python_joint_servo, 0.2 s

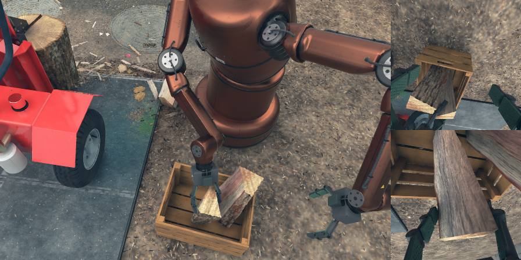R joints 91 -15 -90 49 45 -42 37, 603 432 310, 23 49 -84, -90 43 1, 79. L joints 75 124 -110 92 163 -44 -116, 361 708 443, 21 -29 -93, 80 60 0, 138. Torso joints 11. Camera 945 672 1416, -40 -42 -82, -79 61 7
right.servo_j([1.585, -0.255, -1.575, 0.862, 0.780, -0.737, 0.646])
right.gripper.move(0.079)
left.servo_j([1.301, 2.158, -1.914, 1.604, 2.847, -0.761, -2.023])
left.gripper.move(0.138)
torso.move(0.011)

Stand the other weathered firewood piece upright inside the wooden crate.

right.servo_j([1.573, -0.317, -1.575, 0.722, 0.821, -0.642, 0.583])
right.gripper.move(0.069)
left.servo_j([1.303, 2.155, -1.917, 1.600, 2.851, -0.763, -2.026])
